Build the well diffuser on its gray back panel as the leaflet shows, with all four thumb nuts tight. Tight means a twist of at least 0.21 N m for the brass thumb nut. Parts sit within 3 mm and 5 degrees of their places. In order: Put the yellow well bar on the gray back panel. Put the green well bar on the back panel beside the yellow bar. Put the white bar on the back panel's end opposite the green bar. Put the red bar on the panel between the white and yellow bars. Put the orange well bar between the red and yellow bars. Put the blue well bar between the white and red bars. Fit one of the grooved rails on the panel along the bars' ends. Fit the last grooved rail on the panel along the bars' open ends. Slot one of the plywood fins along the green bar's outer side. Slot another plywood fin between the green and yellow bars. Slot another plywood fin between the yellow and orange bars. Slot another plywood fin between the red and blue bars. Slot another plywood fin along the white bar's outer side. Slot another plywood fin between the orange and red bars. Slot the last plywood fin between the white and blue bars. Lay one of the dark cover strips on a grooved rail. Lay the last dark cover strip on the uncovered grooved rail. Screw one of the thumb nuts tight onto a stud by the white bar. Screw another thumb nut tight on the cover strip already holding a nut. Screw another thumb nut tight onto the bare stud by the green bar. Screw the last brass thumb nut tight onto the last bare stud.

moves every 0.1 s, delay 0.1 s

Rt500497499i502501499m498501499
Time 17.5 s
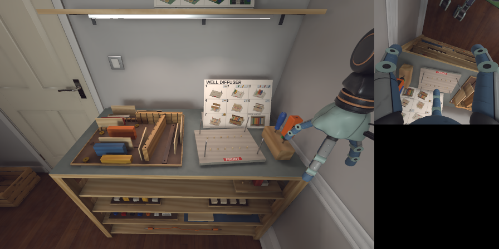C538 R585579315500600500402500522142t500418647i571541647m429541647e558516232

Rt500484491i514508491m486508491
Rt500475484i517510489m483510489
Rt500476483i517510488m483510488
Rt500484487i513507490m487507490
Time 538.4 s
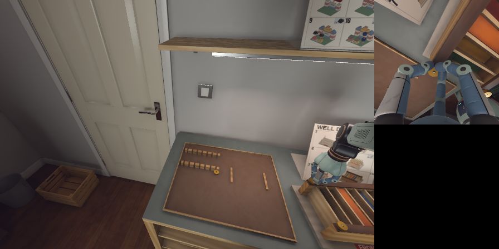C538 R640649342499600499492499400009t500485646i508501641m504512640e594548279

R489499500500478501500t500496500i502502500m496501500
R487499500500459501500t500495500i502503500m494501501
R489501499499450501500t500485499i513512502m476508505
R494502499500448501500t500483499i514513502m474505506
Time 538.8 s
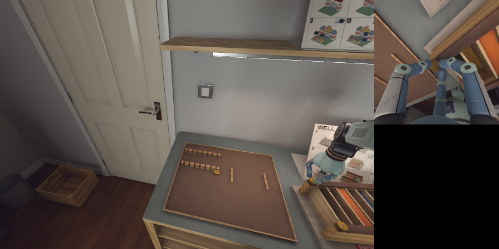C538 R638648342499600498550499413027t500473646i520509644m494515641e593547279

R497503500500448501500t500489500i515514502m476504505
R500502501500448501500t500497500i513511502m483500503
R500500500500449501500i502502502m492499502
R500500500500453501500i497498501
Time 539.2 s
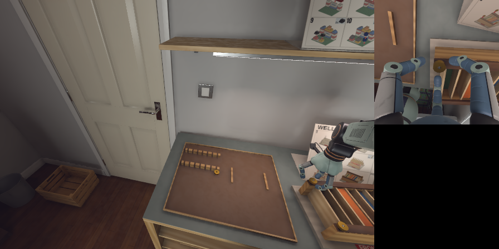C538 R637649342499600498596500473053t500466646i532520646m472517646e593547279

R500500500500471500500
R500500500500490500500
Ri499499500
hold
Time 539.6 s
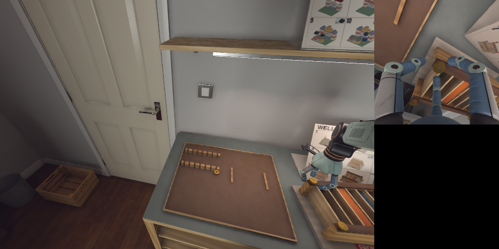C538 R637649342499600498600500490050t500467646i529517647m472516647e593547279

Rt500505501i495497500m505497500
R503502501t500511501i490494500m511494500
R505503501t500511500i490494500m511494500
R504502501t500513500i489493500m511494500
R502500501500503500500t500513500i489493500m510494500
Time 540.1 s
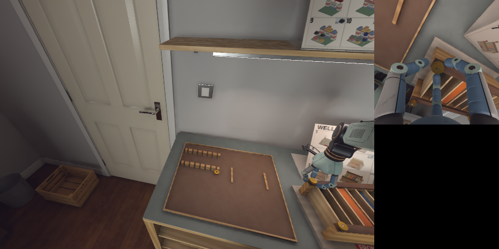C538 R639650342499600498599501490027t500478647i519511647m482511647e594548280

R500500500500522500500t500504499i496497498m505497498
R500500500500542499500t500511494i488493492m515491491
R501501500500551499500t500518488i477488483m524484482
R500500500500549500500t500516491i478493487m519484486
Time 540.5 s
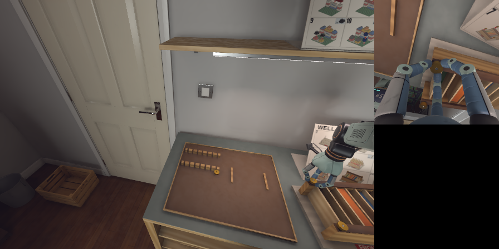C538 R639650342499600498581500442021t500482646i518504645m487513646e594548280

R500499500500531500500t500515492i478497489m516482487
Rt500517491i473500487m515476486
Rt500519489i470499484m516473483
Rt500520489i469499484m517471482
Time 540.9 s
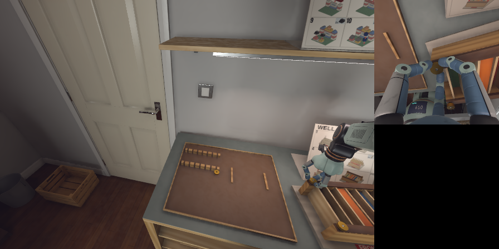C538 R639650342498600498563500422021t500482646i518503645m490516645e594548280

Ri470499484
R500498499500501500500t500521488m516470481
R499499499500503500500
R499499500500515500500i474495485m516469481
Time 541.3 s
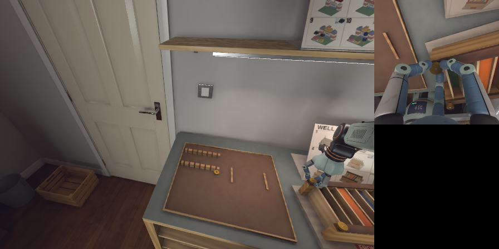C538 R639650342498600498562500422020t500481646i514507645m489515646e594548280

R499499500500527500500
R497498499500532499500t501521488i477497487m516468480
R496498499499531499500t501521488i478499488m515467480
R496499500499520500500t501522488i477501489m513465481
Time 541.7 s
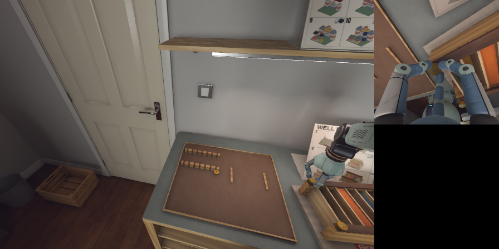C538 R639650342499600499524499403018t500481645i513503644m492517645e594548280

R496498500500508500500t501521489i476504489m512464481
Rt501521488i476505489
hold
Rt501522488i475506488
